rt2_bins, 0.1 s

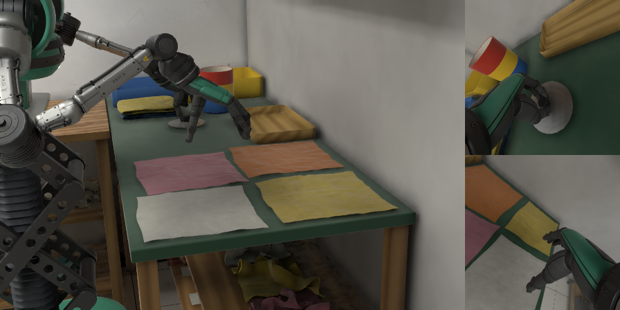R 441 -362 170, 0 0 -100, 100 0 0, 96, tips 15 -12 123, 21 106 124, 4 106 125, -13 107 122, -28 104 102. L 467 351 30, 0 -1 -100, -90 -44 0, 16, tips 15 -32 124, 23 -62 125, 6 -63 125, -10 -41 58, -22 -41 53. Base. Camera 227 -1599 533, 19 93 -31, 98 -21 -4

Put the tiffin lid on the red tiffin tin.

0 128 128 128 128 128 128 0 128 128 128 128 128 128 128 128 128 128 128 128 128 128 128 128 128 136 128 128 128 252 128 128 128 128 128 128 128 128 128 128 128 128 128 128 127 128 128 128
